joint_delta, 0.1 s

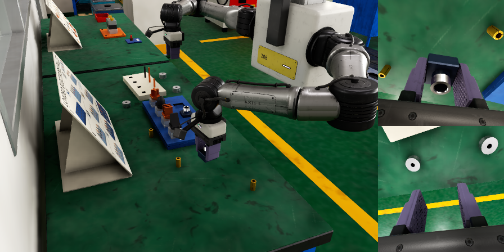R joints 93 89 -86 136 95 -95 55, 320 -390 148, 0 0 -100, -14 -99 0, 46. L joints 93 47 -97 103 90 -84 57, 527 241 91, 0 0 -100, 3 -100 0, 40. Torso joints 268. Base. Camera 951 906 630, -42 -76 -51, -88 48 0

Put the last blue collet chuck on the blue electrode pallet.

R501499501499501499500500 L508455499563502500592490
